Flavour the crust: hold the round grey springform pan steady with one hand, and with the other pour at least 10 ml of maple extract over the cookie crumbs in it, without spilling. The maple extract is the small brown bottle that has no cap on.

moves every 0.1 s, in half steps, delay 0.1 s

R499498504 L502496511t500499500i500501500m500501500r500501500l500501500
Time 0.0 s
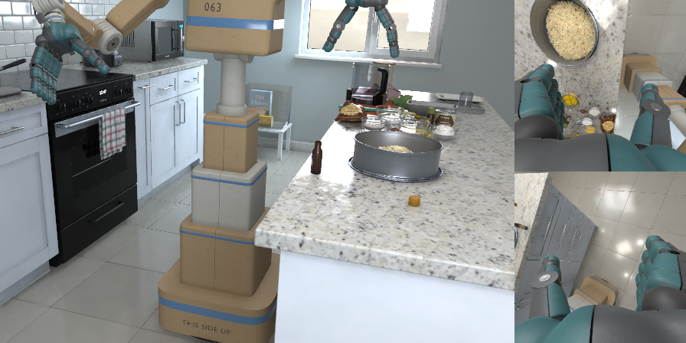C518 R370552613540576449409540489156t500404681i543593684m514593684r486593684l457593684e363530724 L575522623499600500404499528156t500597680i543407683m514407683r486407683l457407683e617456696

L499496506498500500500t500494500i500506500m500506500r500506500l500506500
L492496498494498501500t500488500i500512500m500512500r500512500l500512500
L481500483487496503500t500488500i500512500m500512500r500512500l500512500
L469502468479494503500t500490500i500511500m500511500r500511500l500511500
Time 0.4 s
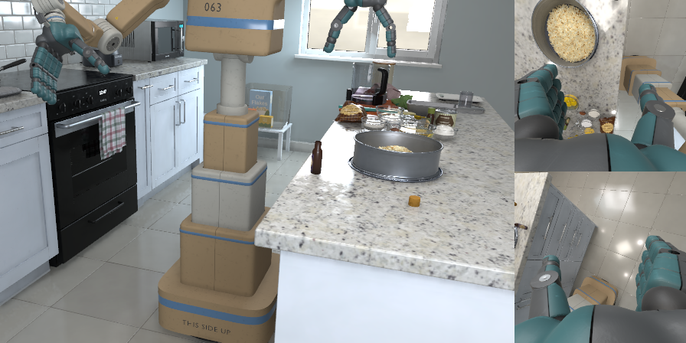C518 R370552613540576449409540489156t500404681i543593684m514593684r486593684l457593684e363530723 L574522621499600497404500527148t500589681i543415684m514415684r486415684l457415684e617458695

L457504455474492504500t500490499i500511500m500511500r500511500l500511500
L450506443469492507500t500490499i500511500m500511500r500511500l500511500
L445508437466492506500t500490500i500511500m500511500r500511500l500511500
L443506437466490506500t500490500i500511500m500511500r500511500l500511500
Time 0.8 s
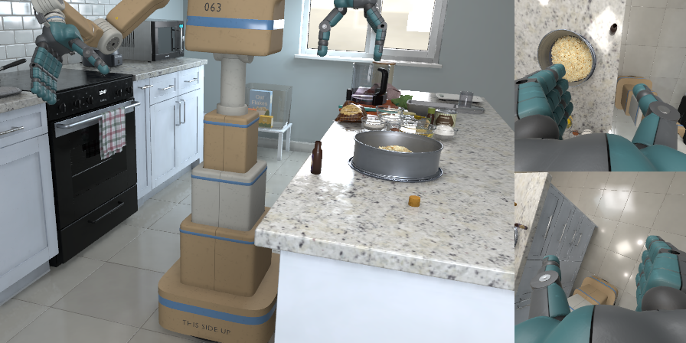C518 R370553613540576449409540489156t500404681i543593684m514593684r486593684l457593684e363530723 L564524608496597477402501521123t500577681i543428684m514428684r486428684l457428684e616473690

R499496504 L443506437466490506500t500489500i500511500m500511500r500511500l500511500
L444508435464490506500t500489500i500511500m500511500r500511500l500511500
L447508440466490506500t500490500i500511500m500511500r500511500l500511500
L453506447472492506500t500489500i500511500m500511500r500511500l500511500
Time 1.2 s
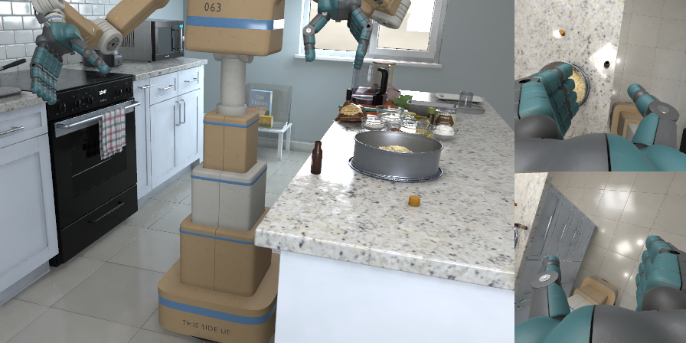C518 R370552613540576449409540489156t500404681i543593684m514593684r486593684l457593684e363530724 L552526592495588453401501513100t500567681i543441684m514441684r486441684l457441684e608495682

L466504461478494505500t500489500i500511500m500511500r500511500l500511500
L478502478485496503500t500489500i500505500m500505500r500505500l500505500
L490500491490498500500t500489500i500504500m500504500r500504500l500504500
Lt500496499i500503499m500503499r500503499l500503499
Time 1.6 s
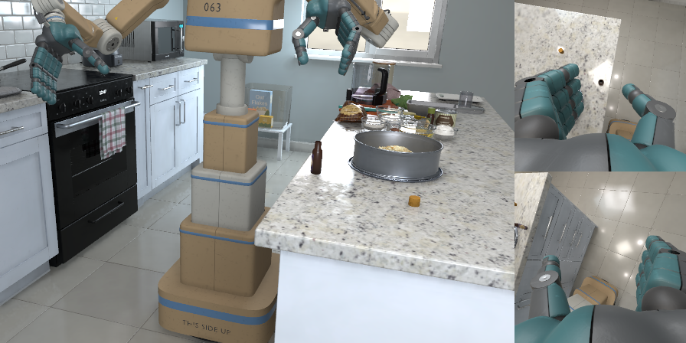C518 R370552613540576449409540489156t500404681i543593684m514593684r486593684l457593684e363530724 L545527584494581441400500509079t500556681i543451684m514451684r486451684l457451684e599510678

Li500502500m500502500r500502500l500502500
Lt500499500
Lt500492500i500503500m500503500r500503500l500503500
Lt500497500i500501500m500501500r500501500l500501500
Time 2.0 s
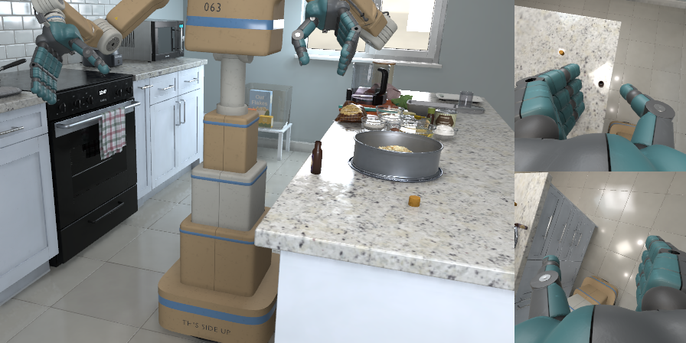C518 R370552613540576449409540489156t500404681i543593684m514593684r486593684l457593684e363530724 L545527584495580440400500509073t500553680i543453684m514453684r486453684l457453684e598512678

Lt500496500i500502500m500502500r500502500l500502500
L501492506t500500499i500499500m500499500r500499500l500499500
Lt500501500
Lt500501500
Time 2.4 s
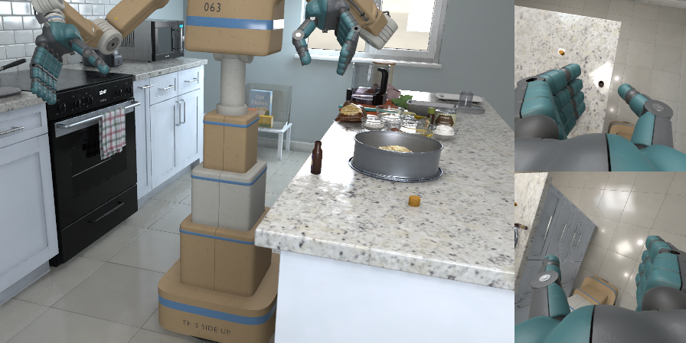C518 R370552613540576449409540489156t500404681i543593684m514593684r486593684l457593684e363530724 L545527584495580440400500509068t500549680i543455684m514455684r486455684l457455684e599511678

L501496504
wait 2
R499502504 L499502504
R499512504e502514490 L499512504e487526493
R497526503e503528488 L501524504e488538491
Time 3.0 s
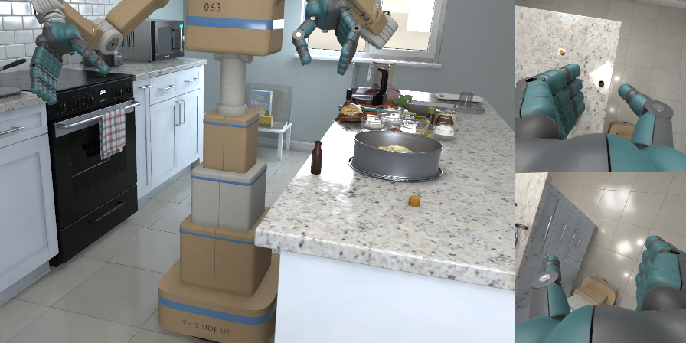C518 R370553613540576449409540489156t500404681i543593684m514593684r486593684l457593684e363530724 L545527584495580440400500509069t500549680i543454684m514454684r486454684l457454684e599511679

R497536503e502536490 L501534502e488548491
R500542502e506540491 L500542502e487554495
R500548502e506542491 L499546504e486558497
R499544504e506542491 L501542504e487556495
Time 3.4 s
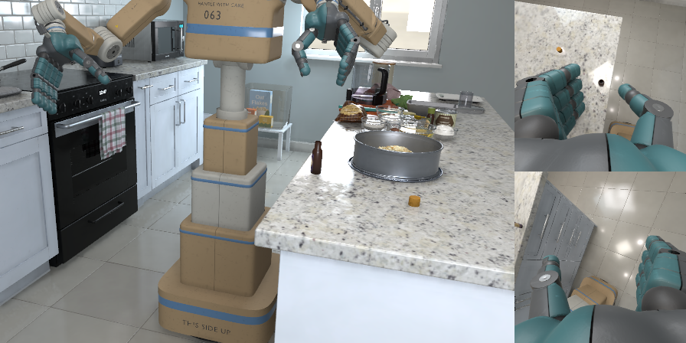C518 R370561613540576449409540489156t500404681i543593684m514593684r486593684l457593684e363538724 L545536584495580440400500509069t500549680i543454684m514454684r486454684l457454684e599519679

R499538504e504540491 L501538504e487552493
R499536504e502538490 L499536504e488550491
R500538502e502538490 L499536504e488550491
R500538502e502538490 L500536502e488550491
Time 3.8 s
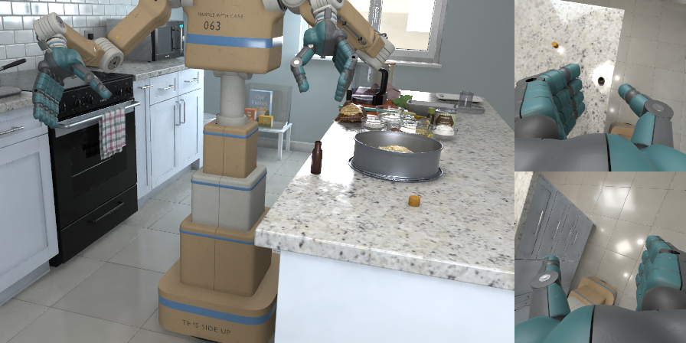C518 R370571613540576449409540489156t500404681i543593684m514593684r486593684l457593684e363547724 L545546584495580440400500509069t500549680i543454684m514454684r486454684l457454684e599529679

R500538502e502538490 L501538502e489550493
R499534504e502536490 L501534504e490546491
R499532504e502536490 L501532504e490544491
R499536504e502536490 L499534504e490546491
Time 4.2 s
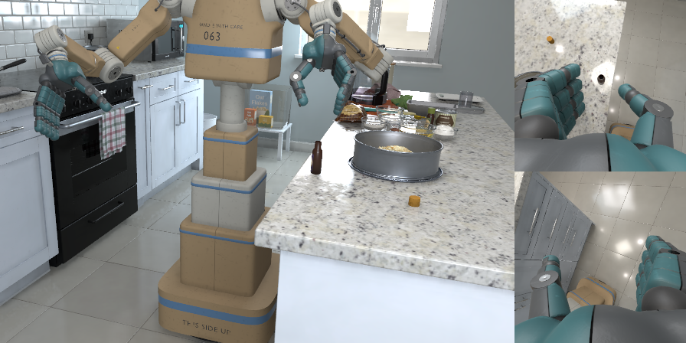C518 R370580613540576449409540489156t500404681i543593684m514593684r486593684l457593684e363556724 L545555584495580440400500509069t500549680i543454684m514454684r486454684l457454684e599538679

R499538504e502538490 L499536504e490548491
R500538502e502538490 L500536502e490548491
R500534502e502538490 L500534502e490546491
R500530502e500536490 L501530504e492542490
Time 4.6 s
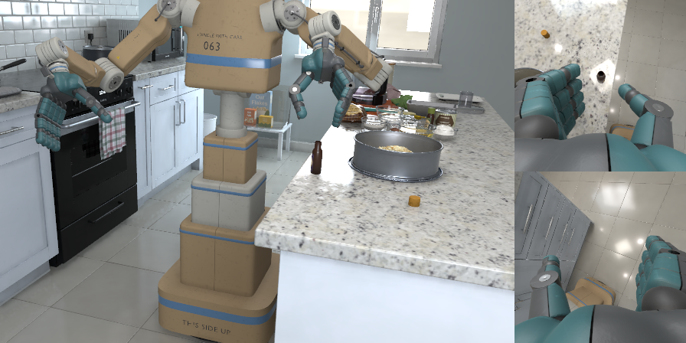C518 R370589613540576449409540489156t500404681i543593684m514593684r486593684l457593684e363565724 L545564584495580440400500509069t500549680i543454684m514454684r486454684l457454684e599546679

R499524504e497534489 L501522504e495536488
R499512504e498520489 L501510502e493526488
hold
hold
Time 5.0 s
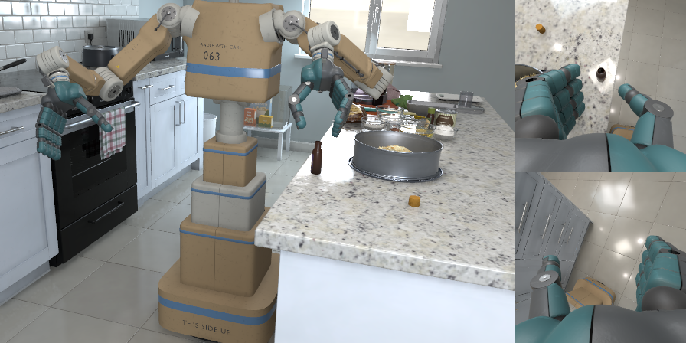C518 R370595613540576449409540489156t500404681i543593684m514593684r486593684l457593684e362573724 L545569584495580440400500509069t500549680i543454684m514454684r486454684l457454684e600552678

hold
L499498504
hold
L500500502t500495500i500505500m500505500r500505500l500505500
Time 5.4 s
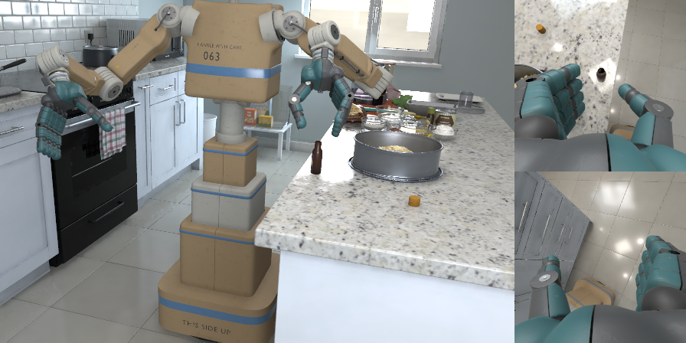C518 R370595613540576449409540489156t500404681i543593684m514593684r486593684l457593684e362572724 L545569584495580440400500509069t500549680i543454684m514454684r486454684l457454684e600552678

L499506498t500489500i500511500m500511500r500511500l500511500
L498516491t500488500i500512500m500512500r500512500l500512500
L496528481t500488500i500512500m500512500r500512500l500512500
L494538474t500488500i500513500m500513500r500513500l500513500
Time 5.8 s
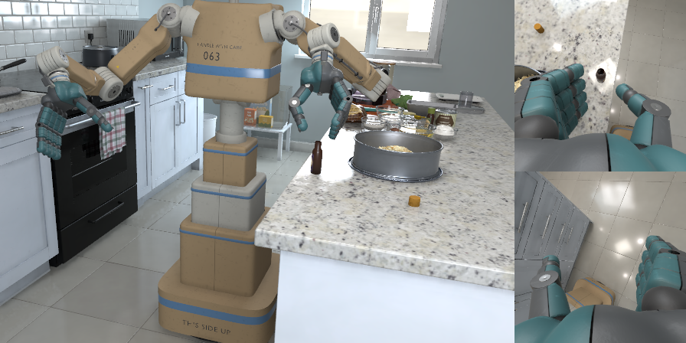C518 R370595613540576449409540489156t500404681i543593684m514593684r486593684l457593684e362572724 L544571583495580440400500509054t500543680i543463684m514463684r486463684l457463684e598555678

L494540472t500488500i500512500m500512500r500512500l500512500
L496538474t500488500i500512500m500512500r500512500l500512500
L497530479t500488500i500506500m500506500r500506500l500506500
L498524483t500495500i500505500m500505500r500505500l500505500
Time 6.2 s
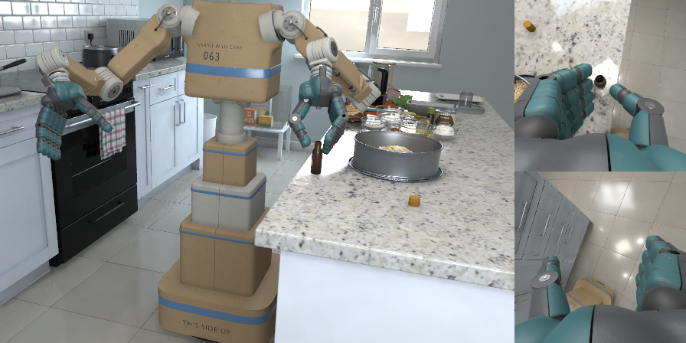C518 R370595613540576449409540489156t500404681i543593684m514593684r486593684l457593684e362573723 L543581576494580440400500509028t500531680i543477684m514477684r486477684l457477684e590564677

L499518487500500500500t500495500i500502500m500502500r500502500l500502500
L498512491t500498499
L499510496t500492498i500504499m500503499r500504499l500504499
L500508498t500488495i500506498m500506498r500506498l500506498
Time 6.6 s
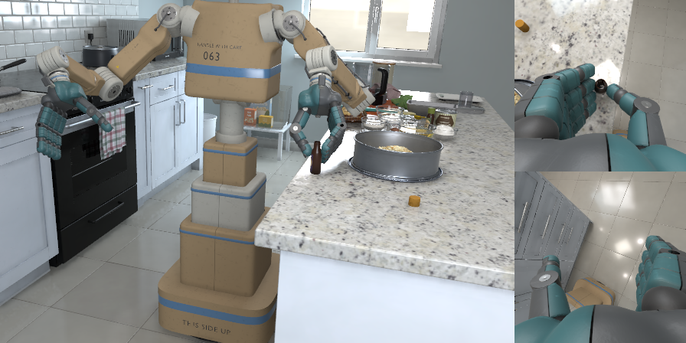C518 R370595613540576449409540489156t500404681i543593684m514593684r486593684l457593684e362572724 L543585572494580440400500509019t500526681i543480684m514480684r486480684l457480684e586567676

hold
Lt500489496i500505498m500505498r500505498l500505498
hold
Lt500488496i500506498m500506498r500506498l500506498
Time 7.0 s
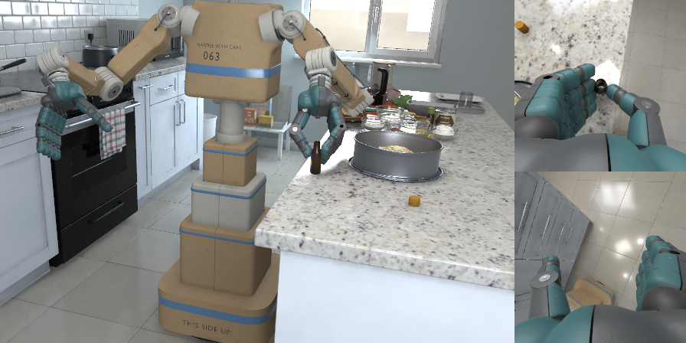C518 R370595613540576449409540489156t500404681i543593684m514593684r486593684l457593684e362572723 L543585572495580440400500509018t500524680i543481684m514481684r486481684l457481684e586568676

L501502502t500487496
L501496502
L505478495
L511454482m500507498
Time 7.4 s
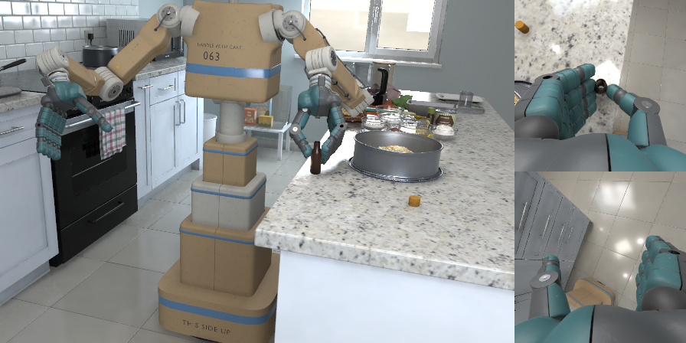C518 R370595613540576449409540489156t500404681i543593684m514593684r486593684l457593684e362573723 L543585572495580440400500509017t500524680i543481683m514481684r486481683l457481683e586568676

L520438462500500502500
R499496504 L532444438
L541460417
L542476409500502500500
